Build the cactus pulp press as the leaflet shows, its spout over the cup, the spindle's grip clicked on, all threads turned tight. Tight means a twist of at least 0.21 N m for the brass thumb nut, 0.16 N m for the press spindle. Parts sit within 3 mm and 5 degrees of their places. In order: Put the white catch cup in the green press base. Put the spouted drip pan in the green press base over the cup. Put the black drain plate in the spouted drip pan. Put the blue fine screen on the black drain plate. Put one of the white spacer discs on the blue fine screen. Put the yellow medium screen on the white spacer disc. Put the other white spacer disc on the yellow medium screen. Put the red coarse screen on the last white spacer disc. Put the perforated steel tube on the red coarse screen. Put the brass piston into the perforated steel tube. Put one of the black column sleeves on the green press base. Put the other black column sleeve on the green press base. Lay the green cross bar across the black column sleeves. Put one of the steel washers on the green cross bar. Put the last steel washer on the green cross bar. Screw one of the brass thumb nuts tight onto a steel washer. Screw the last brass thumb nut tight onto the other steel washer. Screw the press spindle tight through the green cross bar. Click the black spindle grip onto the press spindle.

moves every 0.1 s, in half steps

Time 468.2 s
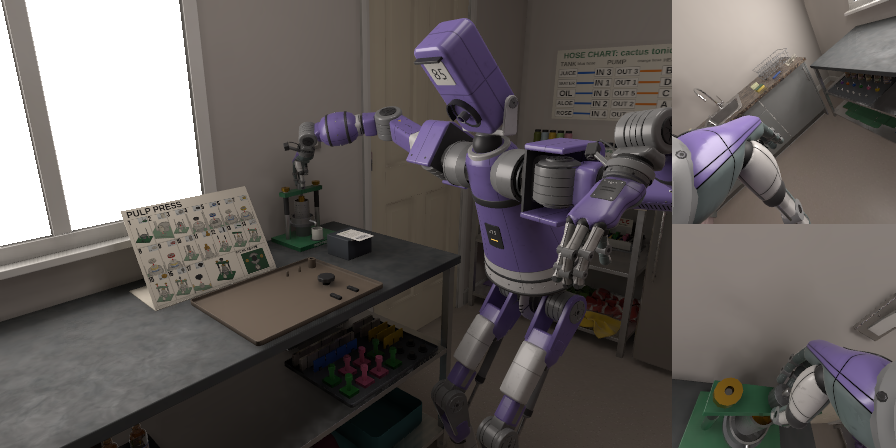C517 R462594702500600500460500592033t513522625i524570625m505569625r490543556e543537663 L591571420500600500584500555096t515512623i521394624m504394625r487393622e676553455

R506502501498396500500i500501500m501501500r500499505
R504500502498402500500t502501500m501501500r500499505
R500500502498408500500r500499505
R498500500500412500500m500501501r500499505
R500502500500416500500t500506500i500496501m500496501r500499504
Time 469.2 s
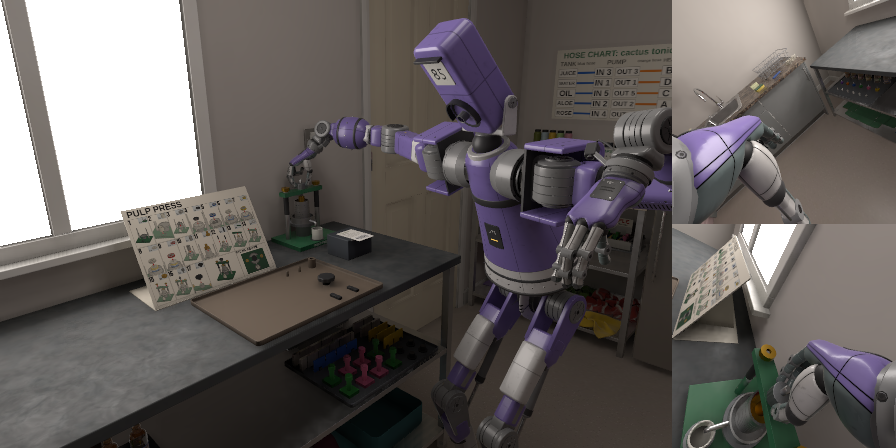C517 R462595703501600500400501503025t514527624i524567625m506566625r490540565e548550668 L591570420500600500584500555096t515512623i521394624m504394625r487393622e676553455

R502500498500580500500t503521494i499492498m500492497
R500500498500586500500t505521494i498490498m500491497r500500497
R500498498500588500500t508519494m499490496r500500497
R498498496500590502500t510518495i498489497
R497498494500594502500t511515496m500493498r500500497
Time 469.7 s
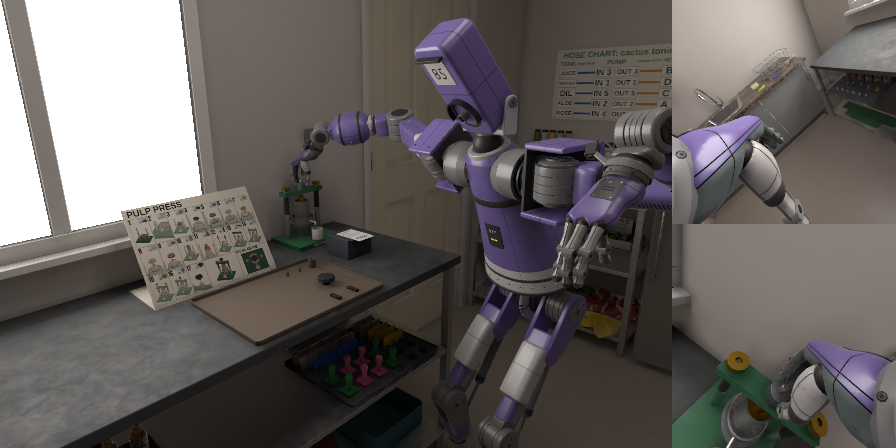C517 R463595704500600500432501573018t508531623i524567626m505561623r490540561e553539667 L591570421500600500584500555096t515512623i521394624m504394625r487393622e676553455

R495498492500570502500t512513497m500498500
Rt514511497i498492498m500501501r500501497
R491498493500508500500t514508498i498494498m500503501
R491498493t512505499i498495499m500503501r500501498
Rt512504500i499495499r500501498
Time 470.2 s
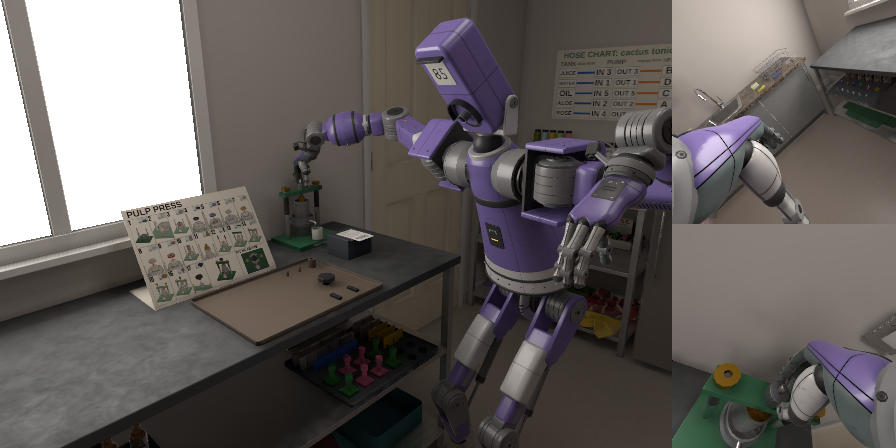C517 R463595703500600500451500587019t508531623i523567625m506563624r490541557e549537666 L591570420500600500584500555096t515512623i521394624m504394625r487393622e676553455

Rt510504500m501500500r500501499
R491498495500496500500t504503500i500497500m500499500
Rt497502499i500500499r500499501
R493500495498494500500t497502499i500501500m499500500
R496500496498494500500t499501499i500502499m500501499
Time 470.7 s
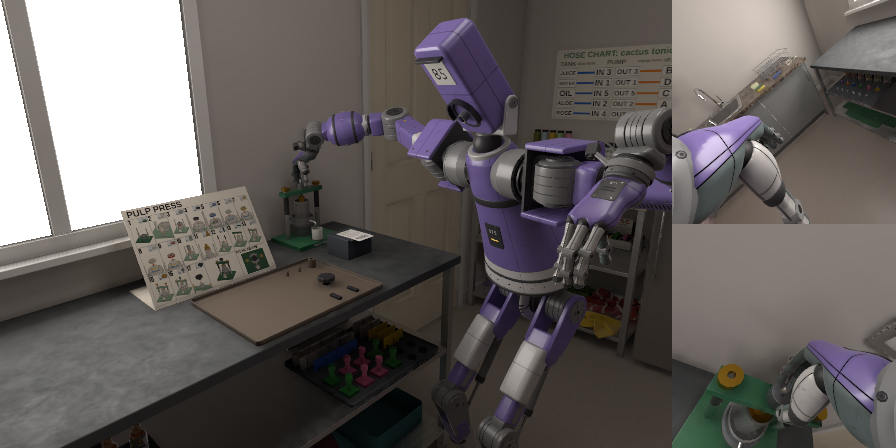C517 R462594703500600500448500586024t508527624i523568625m505564625r490541557e549538665 L591570420500600500584500555096t515512623i521394624m504394625r487393622e676553455

R498500496500468500500t500500499i500502500m500502499
R498500498500432500500t501498499i500504500m500503499
R500500500500412500500i500502500
R500500502500410502500i500499500
R500500500500414502500i500498500m501500500
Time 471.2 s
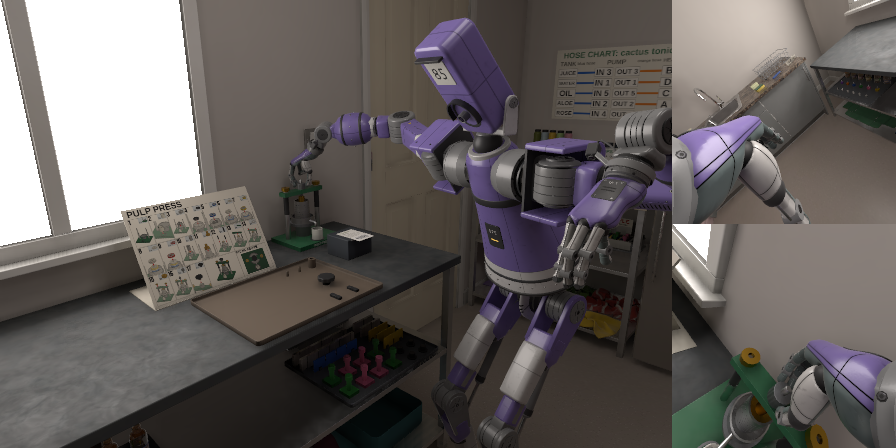C517 R462594702500600500407500537029t508525623i523571625m505568624r490541557e554541668 L591571420500600500584500555096t515512623i521394624m504394625r487393622e676553455

R498500500500442500500i500499500
R500500500500476500500t501499501m500501500r500500502
hold
Rt507497501i500499500m500500501r500499509
Rt506498501i500496500m501498501
